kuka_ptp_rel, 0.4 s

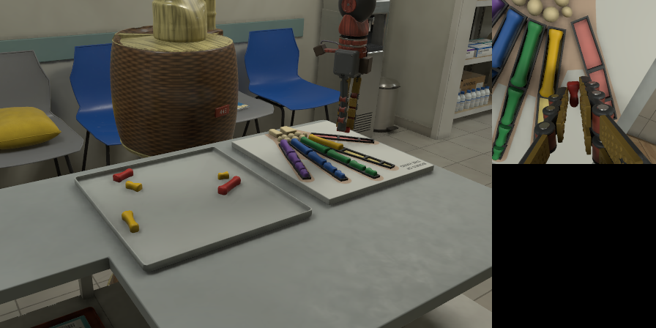R joints 0 24 34 88 -1 33 -8, 602 -4 894, 0 -1 -100, -14 99 -1, 14. Torso joints 278. Base. Camera 1137 -1062 1289, -57 72 -40, 78 63 2

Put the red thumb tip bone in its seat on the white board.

PTP_REL {A1 -4.80, A2 4.64, A3 -1.46, A4 -5.13, A5 -0.66, A6 1.82, A7 -8.77}
GRIP(0.0)
